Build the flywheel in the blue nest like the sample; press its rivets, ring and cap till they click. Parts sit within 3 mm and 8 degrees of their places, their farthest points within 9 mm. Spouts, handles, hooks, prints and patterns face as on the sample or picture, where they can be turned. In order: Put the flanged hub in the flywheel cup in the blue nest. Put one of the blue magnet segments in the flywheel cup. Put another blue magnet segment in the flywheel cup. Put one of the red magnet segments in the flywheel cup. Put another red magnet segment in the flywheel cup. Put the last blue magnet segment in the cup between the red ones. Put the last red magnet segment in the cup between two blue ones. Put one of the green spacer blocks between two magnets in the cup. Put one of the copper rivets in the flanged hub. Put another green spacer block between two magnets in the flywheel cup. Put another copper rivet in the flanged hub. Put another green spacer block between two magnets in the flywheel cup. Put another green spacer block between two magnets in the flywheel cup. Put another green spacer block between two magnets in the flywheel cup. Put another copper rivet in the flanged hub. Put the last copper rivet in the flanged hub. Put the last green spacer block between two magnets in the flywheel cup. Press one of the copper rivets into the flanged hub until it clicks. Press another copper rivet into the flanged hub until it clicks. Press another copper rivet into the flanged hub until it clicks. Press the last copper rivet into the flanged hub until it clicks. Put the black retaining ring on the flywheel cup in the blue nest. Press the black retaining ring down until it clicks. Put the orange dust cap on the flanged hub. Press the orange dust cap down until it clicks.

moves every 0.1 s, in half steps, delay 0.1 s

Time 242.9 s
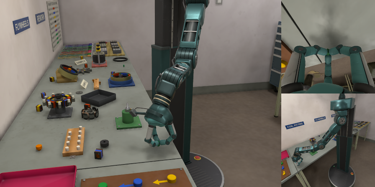C520 R516628464500600500568500574006t500489635i510506635m490506635e550569539

R588474550503514497500
R593488556505516496500
R590488560505514496500
R587488563504514494500
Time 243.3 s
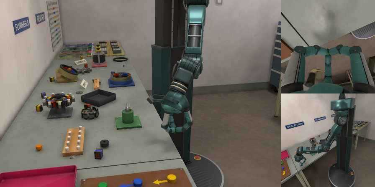C520 R533621474502600501574498567006t500489635i510506635m490506635e559577548

R586488566504516494500
R585488568505516496500
R583488569505516496500
R580488572505514496500
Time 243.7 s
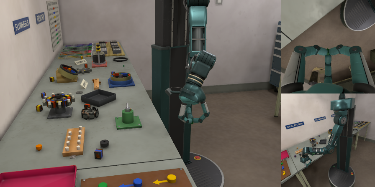C520 R551618487505600503581494559006t500489635i510506635m490506635e566583557

R576488572505514496500
R560490559505512496500
R541492541505510496500
R522496521
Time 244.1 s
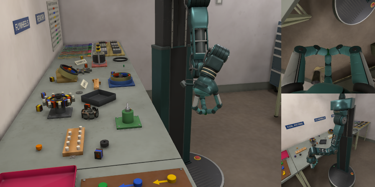C520 R566615501508600504586491551006t500489635i510506635m490506635e571587566

R508500508
hold
hold
B498500498
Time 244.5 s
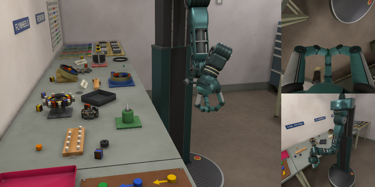C520 R568615504509599505587490549006t500489635i510506635m490506635e572587568

B493500493
B485500486
B476500479
B467501472
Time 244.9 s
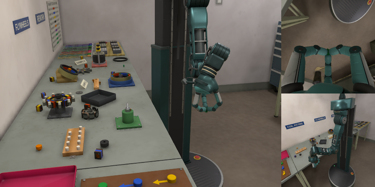C520 R565615506509599505588490547006t500489635i510506635m490506635e570587570

B460501465
R497498503 B453502459
B447502453
B441503447
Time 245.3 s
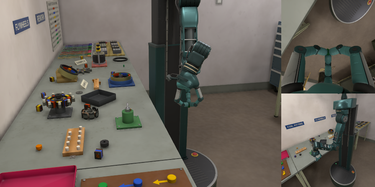C520 R548615520510599504592489538006t500489635i510506635m490506635e559587583

B437503442
B433504438
B429504436
B427504434
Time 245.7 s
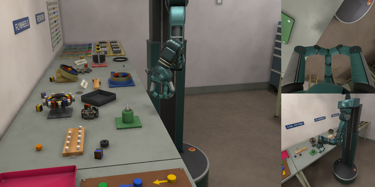C520 R523615547510599503597489522006t500489635i510506635m490506635e544587607

R501500502 B426505433
B426505431
R500500500 B426505433
B428505436
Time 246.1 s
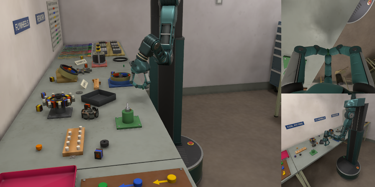C520 R499615585511599500599489503006t500489635i510506635m490506635e532587639

B430504437
B434504441
B439504445
B444503449
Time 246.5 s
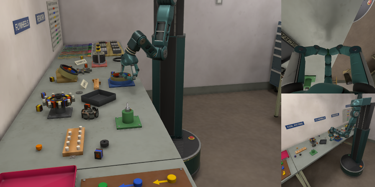C520 R484615624511599498598489484006t500489635i510506635m490506635e527587671

B449503456
B456502461
R501500497t500506496 B464502467
B472501476
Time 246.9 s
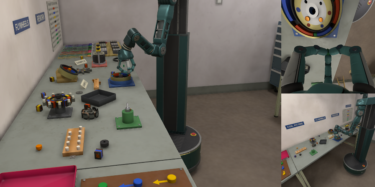C520 R478615654510599497595489471006t500489635i510506635m490506635e527587695

B480501483
R501502493 B488501491
hold
hold
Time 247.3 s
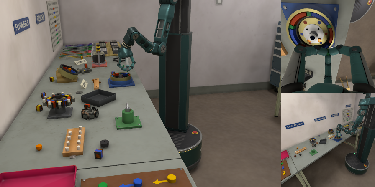C520 R477615666510599496593489466006t500489635i510506635m490506635e528587705

hold
hold
hold
hold
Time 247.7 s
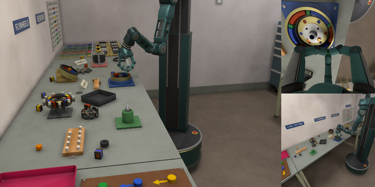C520 R477615665510599497593490466006t500489635i510506635m490506635e528587704

hold
R500500500
hold
Ri488493490m513493489
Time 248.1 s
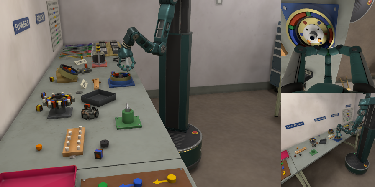C520 R477615666510599496593490466006t500489635i510506635m490506635e528587705

B500500500
R501508502
R504522505500502500500
R504522505
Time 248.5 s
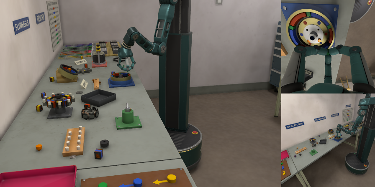C520 R477615666510599496593490465006t500489635i510506635m490506635e528587705

hold
hold
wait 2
R502512499500498500500
R504522500500496500500
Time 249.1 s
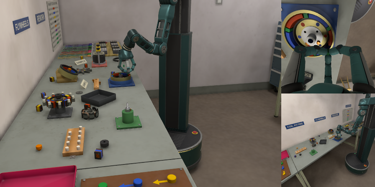C520 R478618667510599496593490465006t500489635i510506635m490506635e529587706

R504522500500496500500
R502512499
R502510499
R502508499
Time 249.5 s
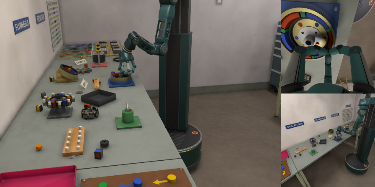C520 R478622667510599497594490467006t500489635i510506635m490506635e531588708

R502508499
R502506499
hold
hold
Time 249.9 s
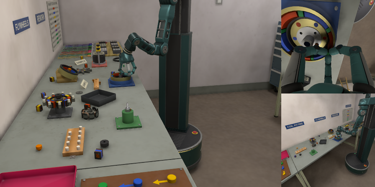C520 R479624667510599497594490467006t500489635i510506635m490506635e531588708

Rt500505498i491494493m510494493
Rt500502499i497498498m504498498
Rt500499500i501500500m499500500
hold
R500500500t500498500i502501500m498501500
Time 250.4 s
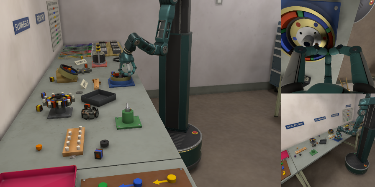C520 R479624667510599496594490467007t500488636i511506636m490506636e531588708

Rt500497500i502501500m498501500
Rt500494500i505503500m494503500
Ri505503500m494503500
Rt500496501i504502501m496502501
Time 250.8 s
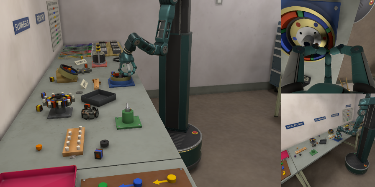C520 R479624667510599497594490467014t500484636i513508636m487507636e531588708

Rm498501501
Rt500497502
R500496500
R500492500
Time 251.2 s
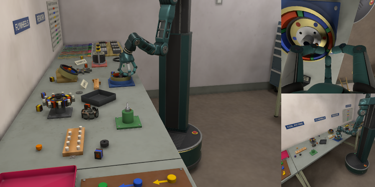C520 R479623667510599497594490467022t500481636i517510636m483510636e531588708

hold
Rt500500499
Rt500501499
hold
R497498499
R490482498500498500500t500501500
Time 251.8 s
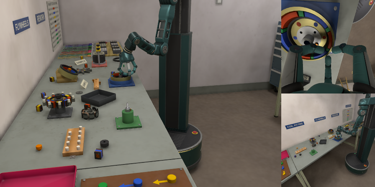C520 R479622667510599497594490467023t500480636i517510636m483510636e531588708

R477468497501494502500
R444472491500484504500
R413486489500476506500
R395496488500472506500
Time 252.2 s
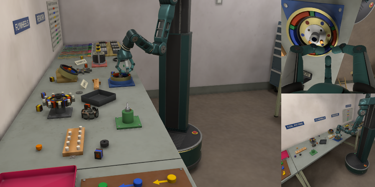C520 R473618666509600497595491472022t500481636i517510636m483510636e527587705

R394500490499472507500
R395500492499472509500
R396502496501472508500
R398510500501474508500
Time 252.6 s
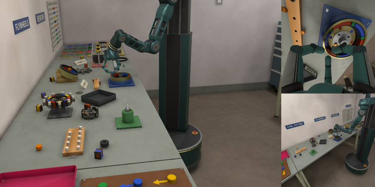C520 R452617664505600499599495491022t500481636i517510636m483510636e516582701

R406522503500476506500
R436534503500484506500
R466538501500492504500
R489528500499496503500
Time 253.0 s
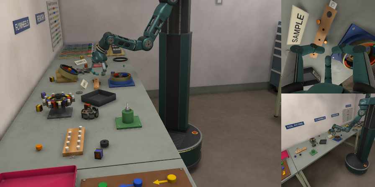C520 R433621664501600500600499507022t500481636i517510636m483510636e505577699

hold
hold
hold
hold
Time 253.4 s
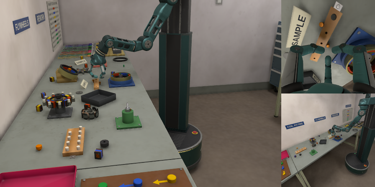C520 R432625664500600500600500509022t500481636i517510636m483510636e505577699

R500516500
R500530500
R500534500
R500528500
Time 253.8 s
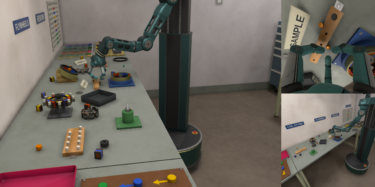C520 R432628664500600500600500509022t500481636i517510636m483510636e505577700

R500522500
R500516500
hold
hold
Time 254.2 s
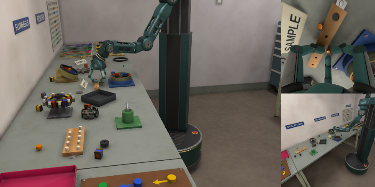C520 R431633664500600500600500509022t500481636i517510636m483510636e505577700

hold
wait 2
Rt500505500i496498500m504498500
hold
Ri496497500m504497500
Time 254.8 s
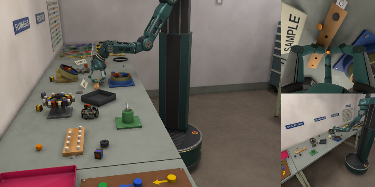C520 R431633664500600500600500509018t500483636i515509637m485509637e506577700

Rt500504500i496497500m504497500
Rt500500499i498499499m501499499
Rt500502498i496498497m504498497
Rt500499500i499500500m501500500
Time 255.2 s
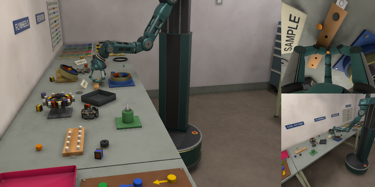C520 R431633664500600500600500509010t500487636i511506636m488507636e506577700

Rt500502500i497498499m503498499
Rt500502500i497498499m503498499
Ri497498498
Rt500503499
hold
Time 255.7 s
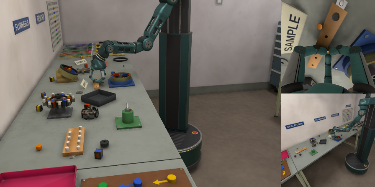C520 R431633664500600500600500509007t500488636i510506636m490506636e506577700

hold
R502480499
R504456500m504498498
R512428503500502500500
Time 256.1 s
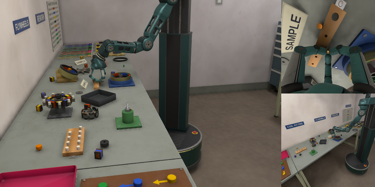C520 R432630664500600500600500509006t500488636i510506636m490506636e506577700

R525416509502504499500t500503498i495498497m505497496
R552430515504508498500i495497496m506497495
R577458522505512496500t500504497i494497496
R592482528507514495500m506497495
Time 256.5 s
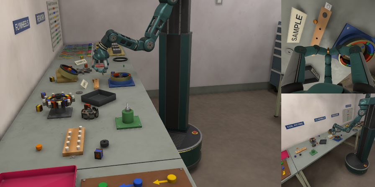C520 R439616666500600501600500505006t500488636i510506636m490506636e508578700

R598494530507514495500m507497495
R601500533507514495500
R596504533507514495500i494497496
R576510526506512498500
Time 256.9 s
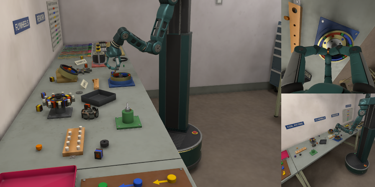C520 R459614673503600505600497495006t500488636i510506636m490506636e520585705

R552514519506508498500
R526510511
R508504503501502497500
hold
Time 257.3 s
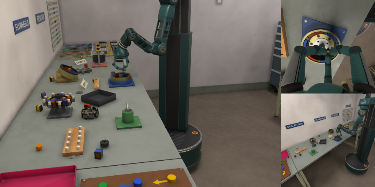C520 R469616676504600507599497490006t500488636i510506636m490506636e528588709

hold
hold
R500514500
R500528500
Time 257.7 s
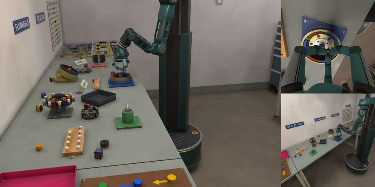C520 R468616676505600507599496490006t500488636i510506636m490506636e528588709

R500534500
R500530500
R500522500
R500514500
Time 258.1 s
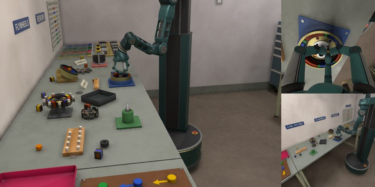C520 R468623676505600507599496490006t500488636i510506636m490506636e530588710

R500508500
Ri494498496m507497495
Ri494498496m507497495
Ri494498496
Ri494498496m507497494
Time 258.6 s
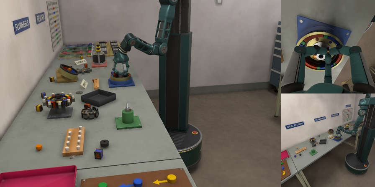C520 R468624676505600507599496490006t500488636i510506636m490506636e530589711

Ri494498497m507497495
Ri494498497m507497495
Ri494498497m507497495
Ri494498496m507497495
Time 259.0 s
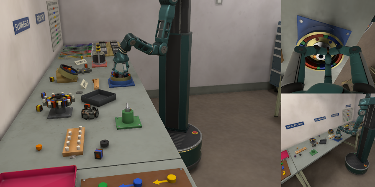C520 R468624676505600507599496490006t500488636i510506636m490506636e530589711

R500500500500498500500i494498496m507497495
R497500499i494498496m507497495
R497504499i494498496m507497495
R500508500i494498496m507498495
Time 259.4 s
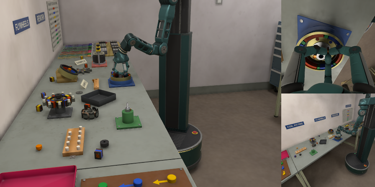C520 R468624676505600507599496491006t500488636i510506636m490506636e530589711

R500508500i494498496m507498495
Ri494498496m507497495
Ri494499496m508497495
Ri494499496m507498495
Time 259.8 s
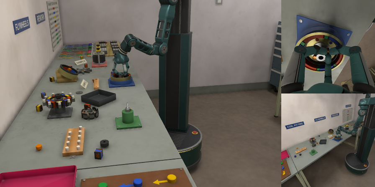C520 R468625676505600507599496491006t500488636i510506636m490506636e531589711

Rt500503498i495499497m506498496
Rt500501499i498500499m502499499
Rt500499500i501500500m499500500
Rt500498500i501501500m499501500
Rt500497500i502501500m498501500
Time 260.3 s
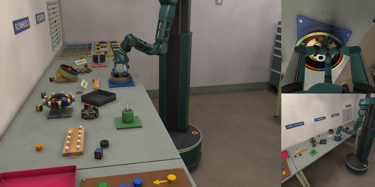C520 R468625676505600507599496491006t500488636i510506636m490506636e531589711

Rt500497500i503502500m497502500
hold
Rt500498500m497502500
hold
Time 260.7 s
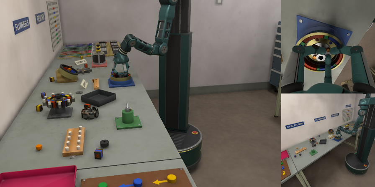C520 R468625676505600507599496491012t500485636i512507636m488507636e531589711

hold
hold
R497478499t500497500i503502500m497502501
R487458499m496502501
R454458498498502501500m496502501
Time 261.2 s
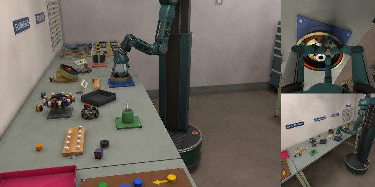C520 R468624676505600507599496491017t500483636i514508636m485509636e530589711

R419472497496504502500m499500500
R396486496496506502500
R390496497496506502500t500500501
R388502497495504504500
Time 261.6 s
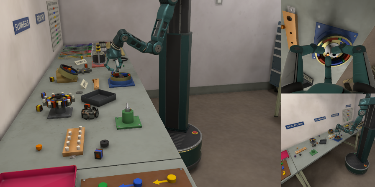C520 R454617676504600505599496488022t500481636i516509636m482510636e519585705

R389506499496504506500
R393518499496504506500i501500501
R400528499495504504500
R421534499495504504500
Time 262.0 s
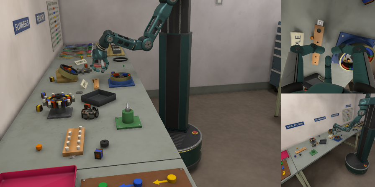C520 R431619675502600502599498485022t500481637i516509636m483510636e504577701

R447530498
R478520499
hold
hold
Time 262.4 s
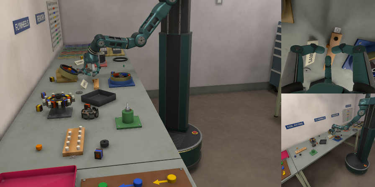C520 R419625675501600500599499483022t500481637i517510637m483510636e495570700

hold
hold
R499516498498502501500
R499532498499502503500
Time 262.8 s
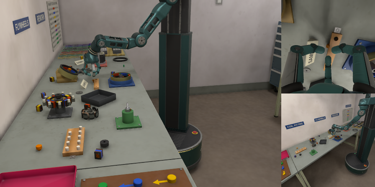C520 R419625675501600500599499483022t500481637i517510637m483510636e496571700

R502536499
R502530499
R500520500
R500514500
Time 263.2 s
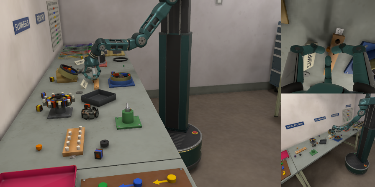C520 R419631675500600500598500482022t500481637i517510637m483510636e496571700

hold
hold
hold
R500500500
hold
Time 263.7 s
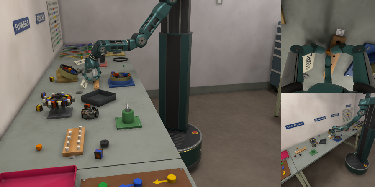C520 R419633675499600500598500482022t500481637i516510637m483510636e496571700

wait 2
Rt500505500i495497500m504498500
hold
Rt500505500m504498500
Rt500504500i496498500m504498500
Rt500500499i499499499m500500499
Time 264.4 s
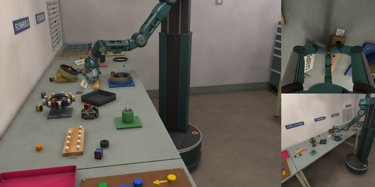C520 R419633675499600500598500482013t500486637i512507637m486508636e496571700

Rt500501498i497498497m502499498
Rt500502497i495497496m503498497
Rt500502499i497498498m502499499
Rt500502499i497498498m503498499
